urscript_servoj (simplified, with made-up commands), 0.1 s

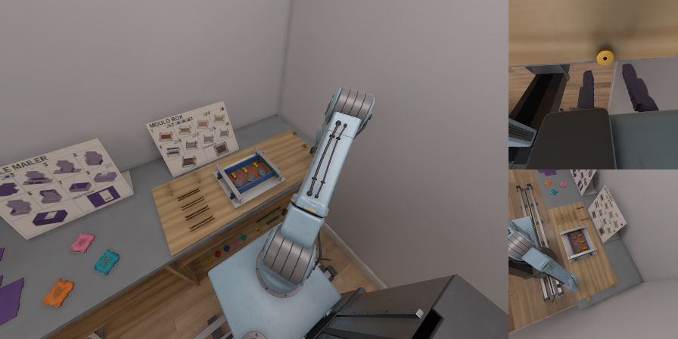R joints 63 50 6 95 -19 42 -72, 347 -473 70, 0 1 -100, 15 -99 -1, 38. Torso joints 523. Base. Head -33 49. Camera 5 142 747, 55 -36 -76, -55 -84 0
servoj([1.0957, 0.8780, 0.1060, 1.6511, -0.3236, 0.7264, -1.2543])
rq_move(119)
set_torso([0.523])
set_base([0.000, 0.000, 0.0000])
set_head([-0.5789, 0.8603])

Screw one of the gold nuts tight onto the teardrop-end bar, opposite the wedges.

servoj([1.1004, 0.9096, 0.1045, 1.6450, -0.3226, 0.6955, -1.2534])
